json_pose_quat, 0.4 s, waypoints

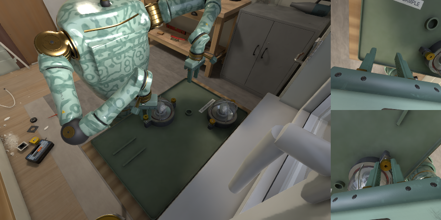R 367 -84 76, 0 0 -100, -72 -70 0, 24. L 370 243 117, 0 0 -100, 3 -100 0, 45. Base. Camera 758 -354 649, -47 47 -75, 71 70 0
{"right": {"position": [0.367, -0.084, 0.076], "rotation": [0.000, -0.921, 0.390, -0.001], "gripper": 0.024}, "left": {"position": [0.370, 0.243, 0.117], "rotation": [0.001, -1.000, -0.016, 0.001], "gripper": 0.045}, "base": [0.000, 0.000, 0.000]}

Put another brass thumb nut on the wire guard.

{"right": {"position": [0.367, -0.083, 0.070], "rotation": [0.001, -0.921, 0.390, -0.001], "gripper": 0.012}}
